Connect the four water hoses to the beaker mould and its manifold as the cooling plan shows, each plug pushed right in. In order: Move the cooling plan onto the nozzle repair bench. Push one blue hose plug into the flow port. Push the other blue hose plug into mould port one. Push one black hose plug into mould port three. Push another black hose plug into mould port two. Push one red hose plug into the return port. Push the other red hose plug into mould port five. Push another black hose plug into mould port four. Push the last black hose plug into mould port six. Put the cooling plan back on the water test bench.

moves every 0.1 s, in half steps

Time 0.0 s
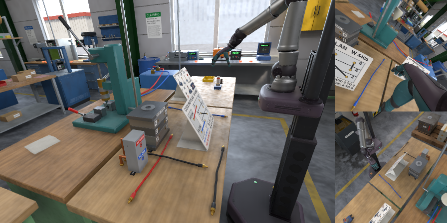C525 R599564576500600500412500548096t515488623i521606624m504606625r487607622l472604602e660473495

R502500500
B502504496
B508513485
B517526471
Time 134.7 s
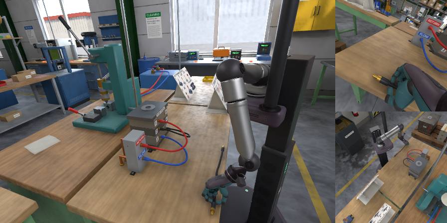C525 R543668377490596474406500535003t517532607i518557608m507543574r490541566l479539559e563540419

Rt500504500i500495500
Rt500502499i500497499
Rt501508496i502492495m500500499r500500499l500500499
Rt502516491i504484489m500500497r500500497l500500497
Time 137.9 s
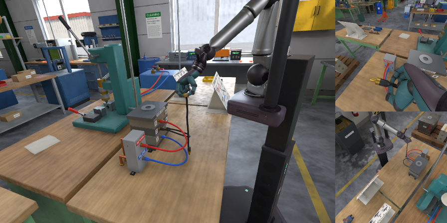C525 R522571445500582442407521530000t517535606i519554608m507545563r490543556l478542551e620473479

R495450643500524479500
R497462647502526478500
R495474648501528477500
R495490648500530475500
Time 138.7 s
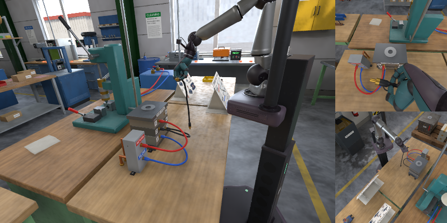C525 R520567491503580440432546557000t517535606i519554608m507545563r490543556l478542551e613473480

R498576610491544471500
R499590596488546470500
R497602579486546474500
R497610563484548475500
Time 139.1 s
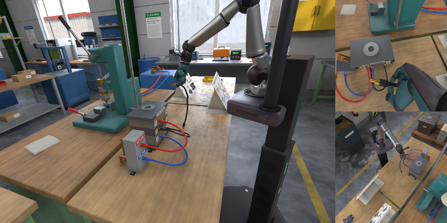C525 R519580508500575434457559568000t517535606i519554608m507545563r490543556l478542551e596477484

R499616544481550478500e392546526
R499620528481552481500
R500622509480552484500
R500622496479554486500
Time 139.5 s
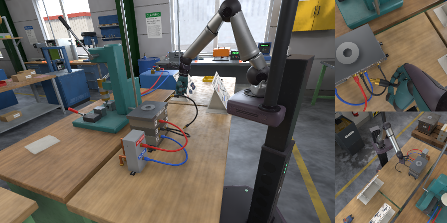C525 R518600513489568428485571569000t517535606i519554608m507545563r490543556l478542551e579485489

R499620482478554489500
R500620470477554492500
R498618462478554496500
R497616456478554498500
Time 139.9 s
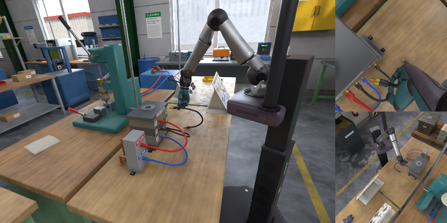C525 R516620509470559425509580560000t517535606i519554608m507545563r490543556l478542551e567494495

R496608454481552499500
R495590457485544501500e458554541
R495570464488534502500
R492546477492524502500
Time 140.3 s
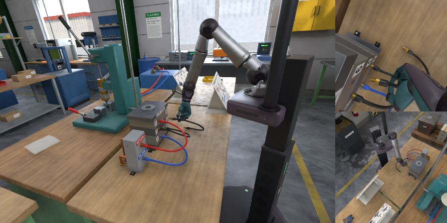C525 R514634503453553430522585548000t517535606i519554608m507545563r490543556l478542551e560503502

R491528487494516501500
R494514494498508501500
hold
hold
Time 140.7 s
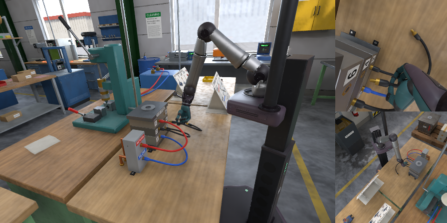C525 R512639501446550432526586544000t517535606i519554608m507545563r490543556l478542551e558506504

hold
hold
hold
R502498499t503520487i504481486r500501499
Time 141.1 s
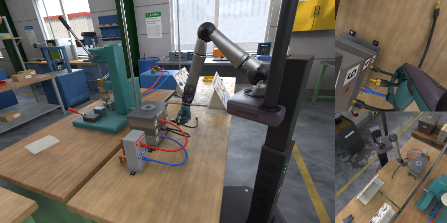C525 R512639501446551433526586544000t517535606i519554608m507545563r490543556l478542551e558506504

Rt503516491i504484490m500501499l500501499
Rt502512494i502488493
Rt502511494
R504498498
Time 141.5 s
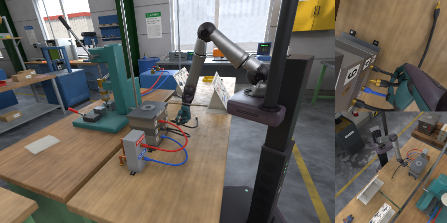C525 R512639500446551433526586544001t517534607i519554608m507546562r490543555l478543550e558506504

Rt502512494
Rm500500501l500499501
hold
hold
R500498500497500495500l501500500
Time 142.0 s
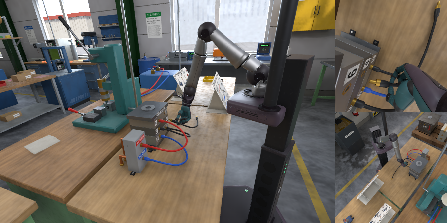C525 R512639500446551433526586544001t517534607i520554608m507546563r490543555l478542551e558506504

R498498501494500485500
R496498502490502478500
R497498499491502475500
R498498501490502473500
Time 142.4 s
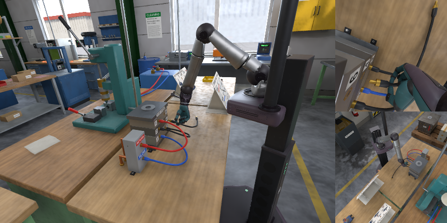C525 R511639500450552431533585541001t517534607i520554608m507546563r490543555l478542551e555507498

R498500501491500475500
R501500502494500480500
R501500502496500488500
hold
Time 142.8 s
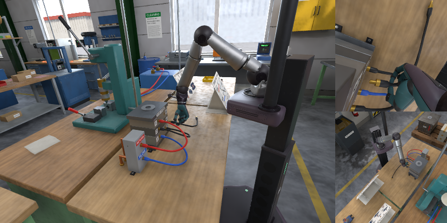C525 R511640500457555429544582537001t517534607i520554608m507546563r490543555l478542551e552510494

R503498501
hold
hold
R493496504499500498500
R483496507498502496500
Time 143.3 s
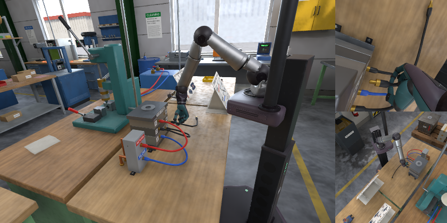C525 R511640500458555428545581536001t517534607i520554608m507546563r490543555l478542551e551510494

R480496509497502495500
R481496508
R487496505
R489498506
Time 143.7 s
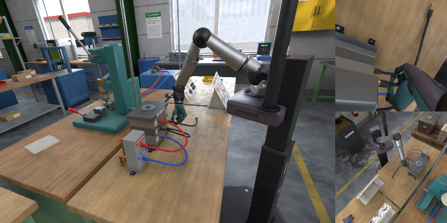C525 R507639502458556428547581535001t517534607i520554608m507546563r490543555l478542551e550512493

R491498505
R493498504
R496498502
hold
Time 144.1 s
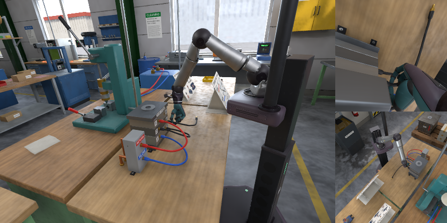C525 R506639502459556428547581535001t517534607i520554608m507546563r490543555l478542551e550513493

hold
R493498504t502513493i501487492
R485498506t503516491i502485490
R478496510t503518490i503483489
R473494512t503520488i503481487
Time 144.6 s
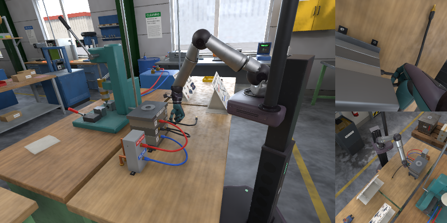C525 R504639503458556428548581535001t516534607i519554608m507546563r490543555l478542551e549514494

R473494512t504522486i505480485
R472494511t504524484i505478483
R472494511t504523485
R474494511
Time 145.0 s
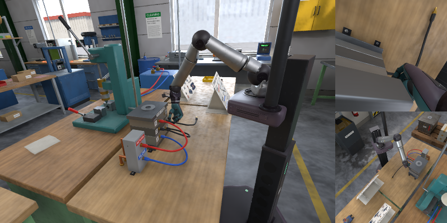C525 R502639503459556428548581535000t516535606i519555608m507546563r490543555l478542551e548515494

R478494510
R478494510
hold
R482496509
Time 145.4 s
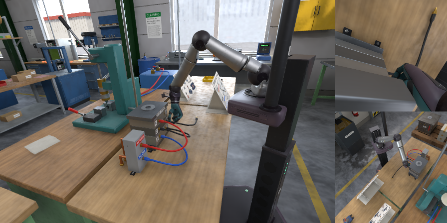C525 R502639504459556428548581535000t516536606i519555608m507546563r490543555l478542551e548515494

R494498506
R507500501
R513500500
R513500500
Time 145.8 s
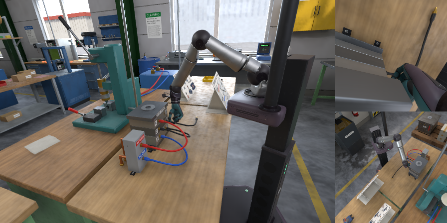C525 R502639503458556428547581535000t515536606i519555608m507546563r490543555l478542551e549514494

hold
R507498501t505521487i505479485
Rt504517490i504482489m500500499
R504498500t503512493i502486492l500501499
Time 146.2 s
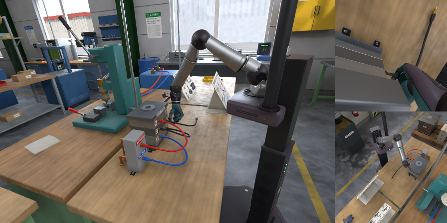C525 R503639504458556428547581535000t516535607i519554608m507546562r490543555l478542551e549514494

Rt503515492i503485491
Rt504517490i504483489
Rt504519488i503481486l500499501
Rt504521487i504479485m500500501
Rt505523485i505478483
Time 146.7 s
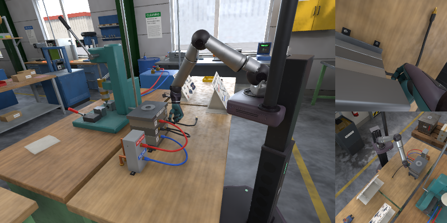C525 R503639504458556428547581535000t516535606i519554608m507546562r490543555l478542551e549514494

Rt504521486i504480485m500499501r500500501
Rt503510495i502493493m500499504r500500503l501500502
Rt502496499i499509498m499500507r500499505l501498504
Rt501490499i497516499m499499509r500497509l501498507
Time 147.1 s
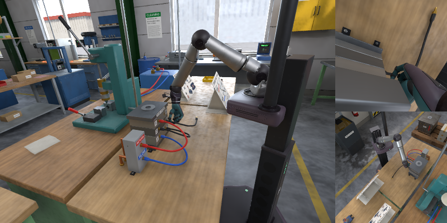C525 R503639503459556428547581535004t517533605i520559607m506545568r490542559l478540554e549514494

Rt501487501i495517500m500499508
Ri497510501l500499504
Rt500497501i499502501r500500502l500500502
hold
Ri500499500l501500501
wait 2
R503498501
